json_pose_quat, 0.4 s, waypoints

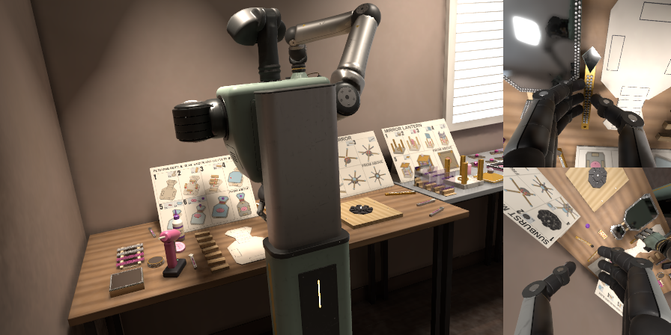R 457 -289 453, 0 1 -100, -80 59 1, 33, tips 0 -27 145, 23 25 147, 0 25 147, -23 25 147. L 242 -35 68, -1 0 -100, 1 100 0, 8, tips 0 14 144, 23 -12 146, 0 -12 146, -23 -12 146. Base. Camera -951 392 605, 93 -28 -25, -32 -94 -10
{"right": {"position": [0.457, -0.289, 0.453], "rotation": [0.002, -0.451, 0.893, 0.007], "gripper": 0.033, "thumb": [0.000, -0.027, 0.145], "index": [0.023, 0.025, 0.147], "middle": [0.000, 0.025, 0.147], "ring": [-0.023, 0.025, 0.147]}, "left": {"position": [0.242, -0.035, 0.068], "rotation": [0.003, -0.003, -1.000, 0.000], "gripper": 0.008, "thumb": [0.000, 0.014, 0.144], "index": [0.023, -0.012, 0.146], "middle": [0.000, -0.012, 0.146], "ring": [-0.023, -0.012, 0.146]}, "base": [0.000, 0.000, 0.000]}

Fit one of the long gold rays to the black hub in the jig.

{"right": {"position": [0.457, -0.285, 0.453], "rotation": [0.001, -0.451, 0.893, 0.006], "gripper": 0.034, "thumb": [0.000, -0.026, 0.145]}, "left": {"position": [0.242, -0.033, 0.068], "rotation": [0.003, -0.003, -1.000, 0.001], "gripper": 0.000, "thumb": [0.000, -0.008, 0.133], "index": [0.023, 0.002, 0.140], "middle": [0.000, 0.001, 0.141], "ring": [-0.023, 0.001, 0.141]}, "base": [-0.004, -0.022, 0.000]}
